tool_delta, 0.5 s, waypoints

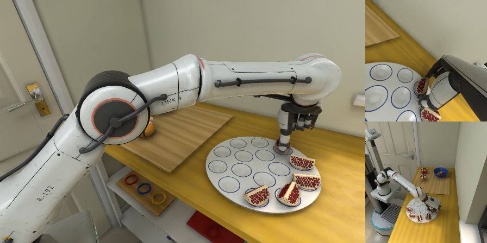R 311 398 539, -2 100 0, 48 1 88, 37, tips 21 27 176, 21 106 178, 9 64 90, -14 60 80, -31 60 72. Base. Camera 452, -4 48 88, 100 9 0

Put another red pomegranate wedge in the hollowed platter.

R497503515499499500501t500499500i500501500m500500500r500500500l501500500 B500500500
